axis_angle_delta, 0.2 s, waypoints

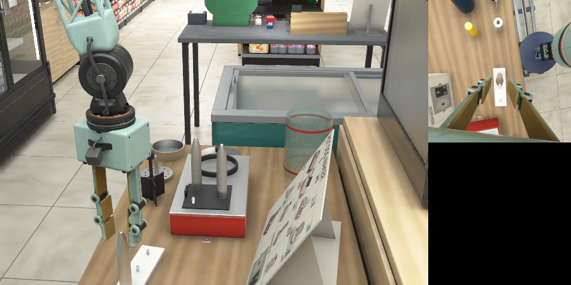R 58 -499 165, 0 0 -100, 35 94 0, 52. Camera -834 -767 774, 91 8 -41, 8 -100 -1

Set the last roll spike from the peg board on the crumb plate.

position: 0.0 -0.1 -3.5; rotation: -0.55 0.50 0.67 0.7
